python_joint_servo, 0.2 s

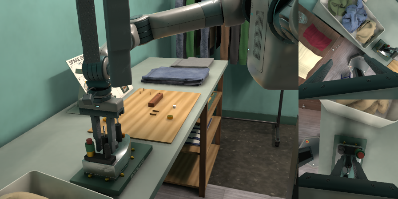R joints 80 7 -98 87 -100 80 7, 576 69 99, 0 0 -100, 96 -27 0, 34. L joints 135 75 -105 110 -69 112 -112, 443 480 470, 0 0 -100, 50 -86 0, 128. Torso joints 783. Base. Camera 338 870 565, 11 -93 -35, -99 -10 -4
right.servo_j([1.393, 0.117, -1.703, 1.516, -1.742, 1.405, 0.125])
right.gripper.move(0.034)
left.servo_j([2.352, 1.303, -1.834, 1.926, -1.199, 1.954, -1.947])
left.gripper.move(0.128)
torso.move(0.783)
base.move(0.000, 0.000, 0.000)

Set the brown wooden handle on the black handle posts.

right.servo_j([1.412, 0.121, -1.691, 1.529, -1.726, 1.421, 0.129])
base.move(0.000, 0.000, -0.001)
